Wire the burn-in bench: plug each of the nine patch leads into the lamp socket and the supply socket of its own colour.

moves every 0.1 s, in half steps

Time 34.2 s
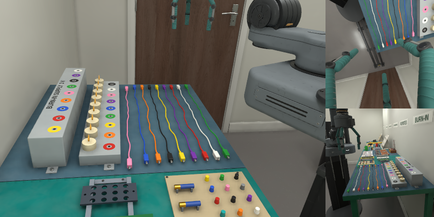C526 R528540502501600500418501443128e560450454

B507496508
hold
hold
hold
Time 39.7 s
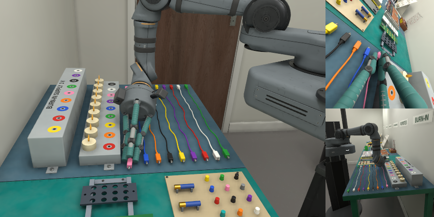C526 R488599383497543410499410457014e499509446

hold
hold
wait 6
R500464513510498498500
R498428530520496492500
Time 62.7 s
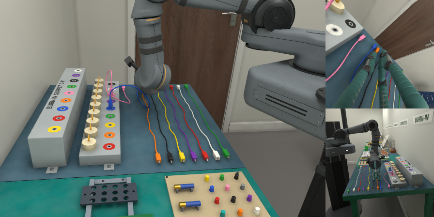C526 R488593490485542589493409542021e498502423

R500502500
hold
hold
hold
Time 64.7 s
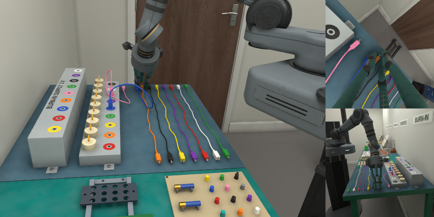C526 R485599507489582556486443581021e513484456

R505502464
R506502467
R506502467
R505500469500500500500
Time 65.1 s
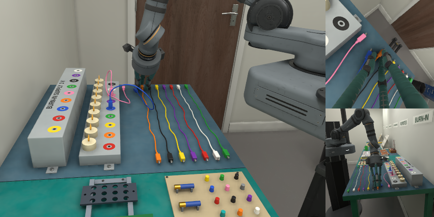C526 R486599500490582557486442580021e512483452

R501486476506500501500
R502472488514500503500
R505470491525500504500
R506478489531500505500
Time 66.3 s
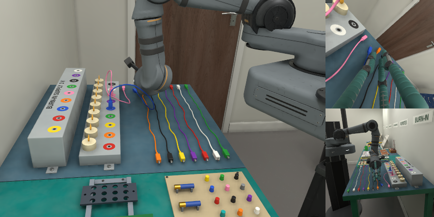C526 R488593489483543589493410542021e499502423

hold
R499502502500500500500
hold
R500500500
R500500504
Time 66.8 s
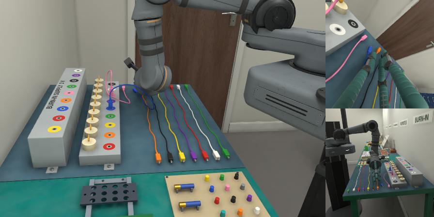C526 R488593489484543589493410542021e498502423

R495504527500498500500
R490508553
R490514558
R492518545
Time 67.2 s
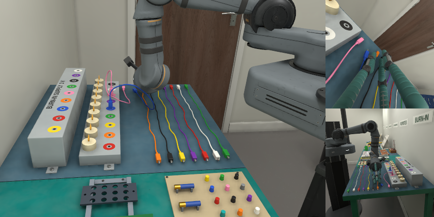C526 R486595498483543589493410542021e499504432

R493522526502498501500
R497522514
R499516506
hold
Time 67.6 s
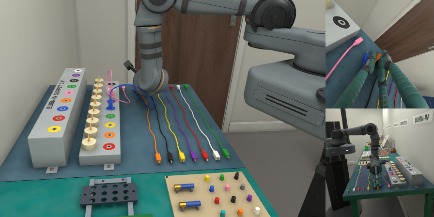C526 R485599502483542589493409541021e500509435

hold
R501504498498500499479
hold
hold
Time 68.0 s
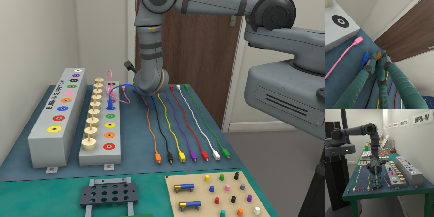C526 R486599502483542589493409541016e500509436

R498504499
R498502499
hold
hold
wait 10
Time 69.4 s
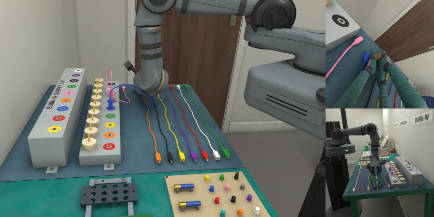C526 R486599502483542589493409541014e500509436

R500464482493508512500
R503426461487518525500
R506404438481532535500
R507406422478542545500
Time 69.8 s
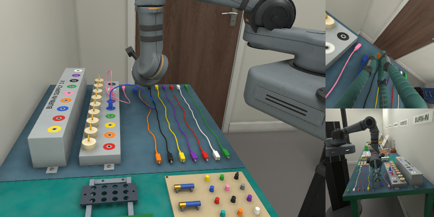C526 R486587495486547587512414549014e502493430

R504422412477548551500
R503440409478550554500
R499454407478552554500
R499466407478552554500
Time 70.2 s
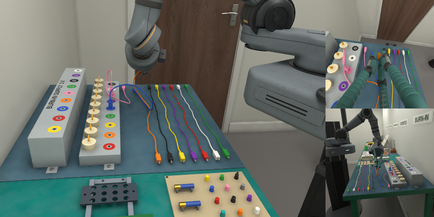C526 R486573476495558582560437549014e510474417

R499476407479552552500
R497484408481552553500
R497488408482554551500
R496492410482556551500
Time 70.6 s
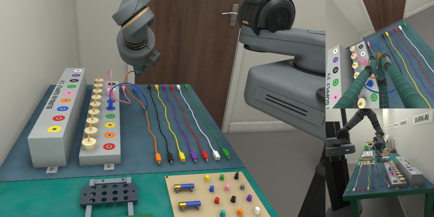C526 R485569456500568574593473525014e515468408

R494498409480554551500
R496502410480554551500
R493502410480556551500
R491504409478556550500
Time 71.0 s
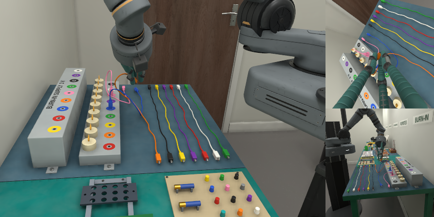C526 R484568437500577564598511487014e518465402

R489508409477556549500
R488510408478556547500
R482516405476556546500
R479522403477554544500e506500467
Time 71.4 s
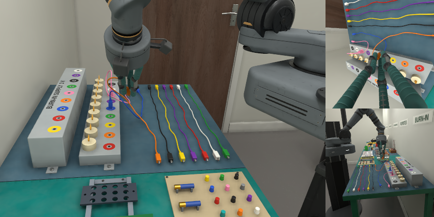C526 R481571417495586552575538446014e521464396

R473534405475552543500e498510465
R466546414475548539500e486520466
R464552440482534526500e479530475
R468550467487520516500
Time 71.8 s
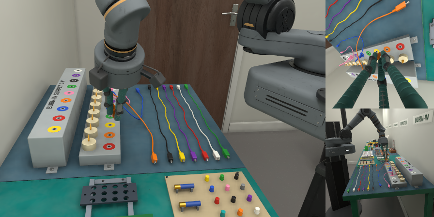C526 R475580399486590541541543420014e518468388

R480532487
hold
hold
R502500501500500500500
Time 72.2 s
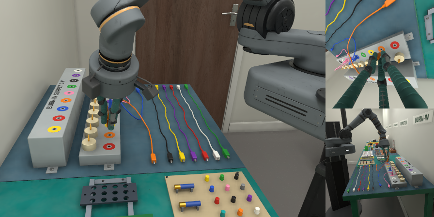C526 R472584398485591539537542417014e516471388

hold
R500500500
hold
hold
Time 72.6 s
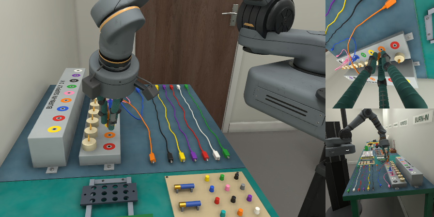C526 R472584398485591539537542417014e516471388

R499510502501500503500
R499520502502500505500
R502524501
R502520501
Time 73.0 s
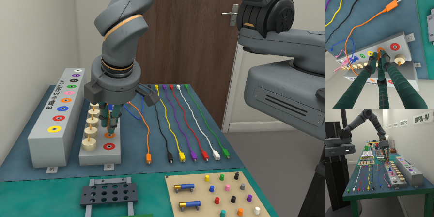C526 R472587398483590540536543417014e516473387

R500520500
R500520500
R498522499
R500526500
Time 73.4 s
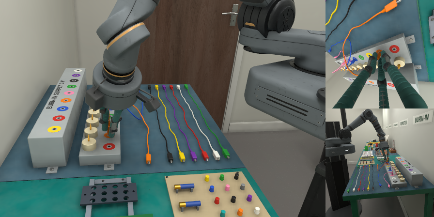C526 R472589398482590540535544418014e514475386

R500526500
hold
hold
hold
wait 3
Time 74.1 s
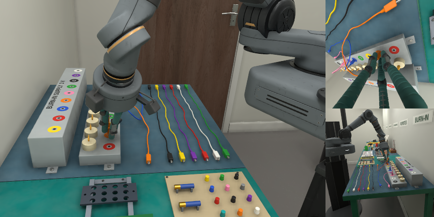C526 R472590398482590541535545418014e514476385

R499508502
R500498500
hold
R500496500
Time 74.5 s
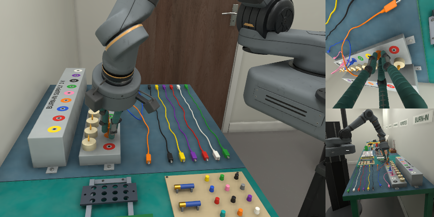C526 R472590398483590539536543417014e514476386

hold
hold
hold
hold
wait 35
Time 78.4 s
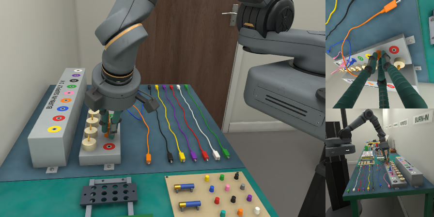C526 R472590398483590539536543417014e514475386

R500498500502500501510
R500498500502500501508
hold
hold
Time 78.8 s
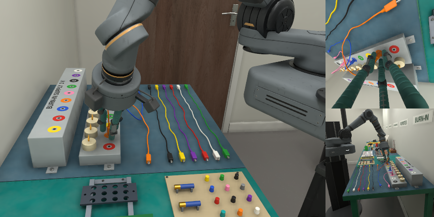C526 R472590398483590540536543417022e514475386

R503496499
R507468486
R515436472498500499500
R519414465486502497500
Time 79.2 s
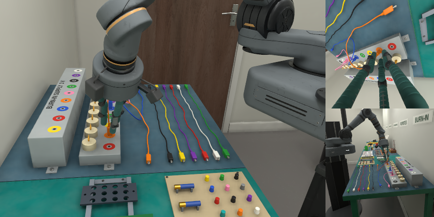C526 R473583395483590539536543417022e518471386

R522410466470504493500
R535426485458504489500
R548450503450506487500
R556472518447506488500
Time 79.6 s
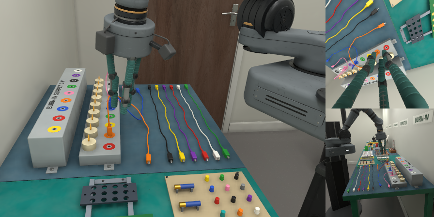C526 R482567391490599509534512407022e530457401

R556488527446506487500
R555498533447506485500
R550504533447506485500
R549510532447506485500
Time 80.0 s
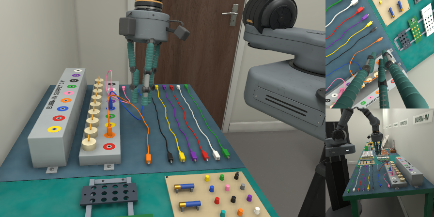C526 R494567398499596472530473408022e537454423

R549516532448506484500
R546526529446504483500
R542536524446504483500
R537548520448506484500
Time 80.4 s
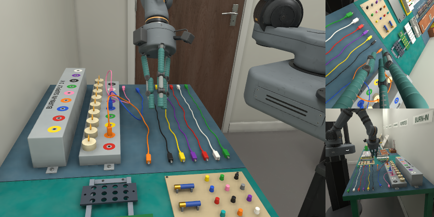C526 R504573403509578438522437425022e531464442

R532556512448506484500
R527562505450504483500
R520568501457502484500
R512566495465502489500
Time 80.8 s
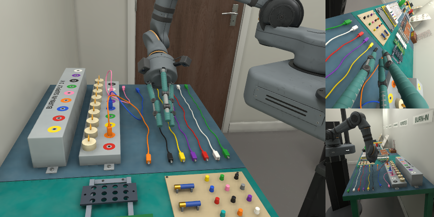C526 R509587404515550415511413451022e518490459

R509558491477502492500
R506536492488500496500
hold
hold
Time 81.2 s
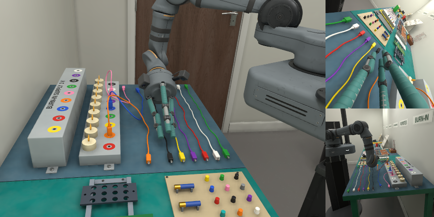C526 R510593403516542411508409459022e514505463

R500500500
R499502497501502498500
R504504475
R508508450500504500500
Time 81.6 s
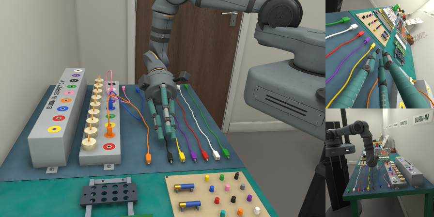C526 R511593399515542411507409459022e514505461

R509514444502504501500
R508518455
R506522472
R503524486
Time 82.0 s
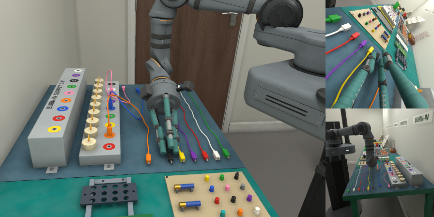C526 R512598391514543411507409458022e511507454

R501516494
hold
hold
R500504500500500500478
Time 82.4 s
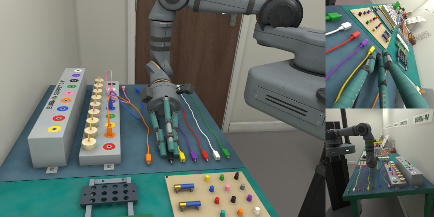C526 R512599390514542411507409458022e510509454

R500506500
hold
hold
hold
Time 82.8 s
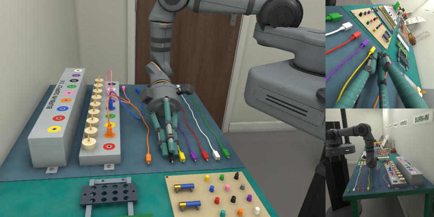C526 R513599390514542410507409458014e510510454

hold
hold
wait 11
R493464517505496503500
R487426538513488505500
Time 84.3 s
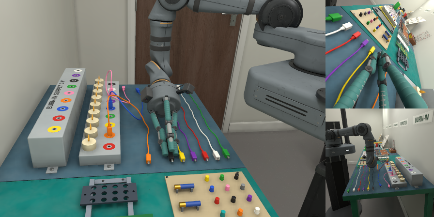C526 R512597391515543411508410457014e511506454

R480406560519478508500
R474408575519470510500
R463420591522466514500
R456432601525464518500
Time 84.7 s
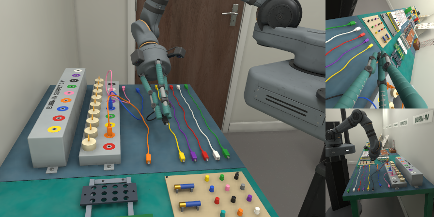C526 R506578407526558423524419447014e517485455

R453448611525460522500
R451462614524458526500
R446474619526458532500
R446482620525458538500
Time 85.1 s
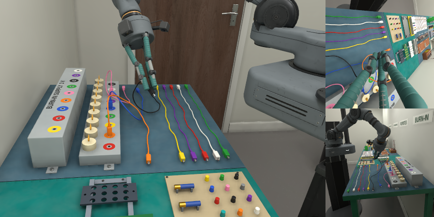C526 R496569431532577444555437445014e519480456

R448490620525458543500
R449496618526460545500
R449502613527462548500
R449504609526464550500
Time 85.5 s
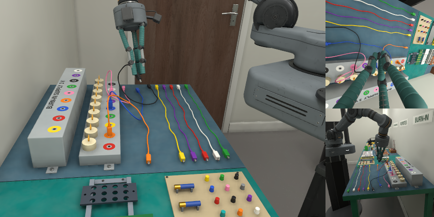C526 R485568456518593467585469458014e522477459

R452508604526466550500
R450512603528468551500
R448518599528470551500
R444526597528472551500
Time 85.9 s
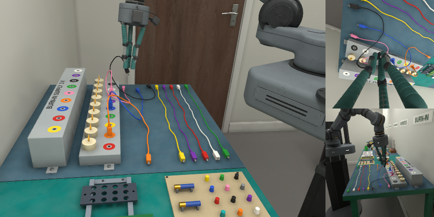C526 R474570477489598486597508478014e531474464

R441538591527474548500
R439548581524478544500
R446554555519486533500
R459550530512492520500
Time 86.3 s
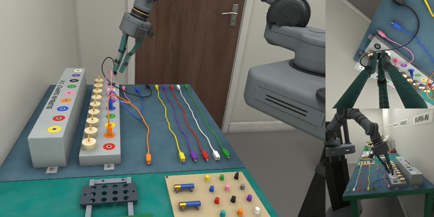C526 R462580492462592497593538497014e535480471

R476530512508496511500
R491510504
hold
hold
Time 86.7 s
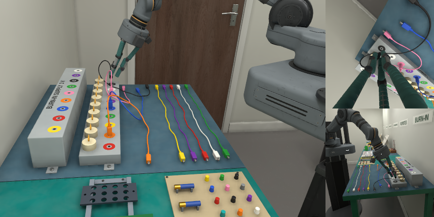C526 R459584494458591500591542500014e534484472

R500502500
hold
hold
hold
hold
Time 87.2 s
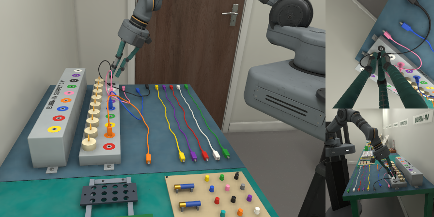C526 R459584494458591500591542500014e534484472

hold
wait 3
R497492496499514488500
R496484495501530476500
R493482492505542469500
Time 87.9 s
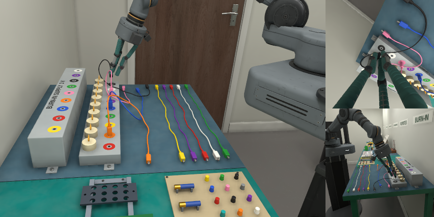C526 R459582494465594503593535491014e529482469

R495482493509550471500
R497482496510558476500
R498484499513564484500
R497496496514566496500
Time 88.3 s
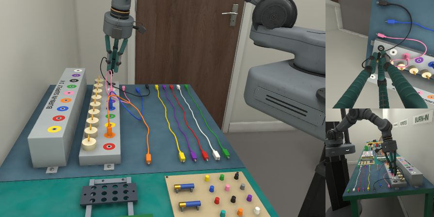C526 R458578492486597519587521455014e518481458

R498510495515566506500e480510465
R502518496513562518500
R500518500511554526500
R500518500506542528500
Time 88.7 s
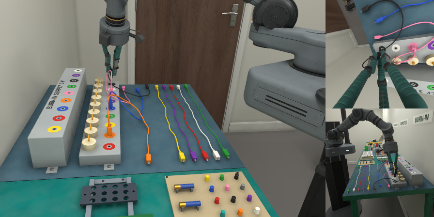C526 R458581492487593534556535425014e516482452

R499516497501530523500
R501510498500516513500
hold
hold
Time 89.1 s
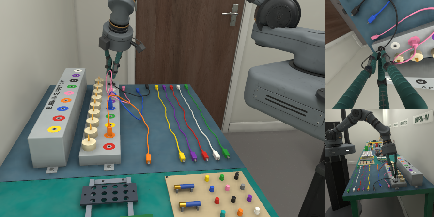C526 R458584491481591537541541419014e518482452

R500500500
hold
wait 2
R500510500502500501500
R503520499504500500500
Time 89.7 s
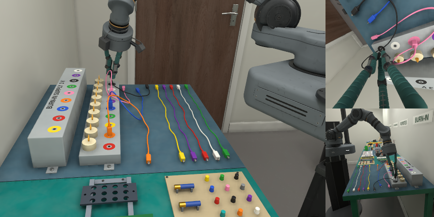C526 R457584491481591537541542419014e517482452

R503522499
R499520497
R498520499
R500522500
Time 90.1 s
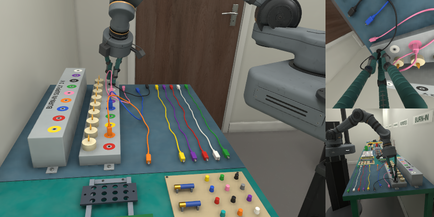C526 R458588491481590539541543420014e516485452

R500526500
R500530500
hold
hold
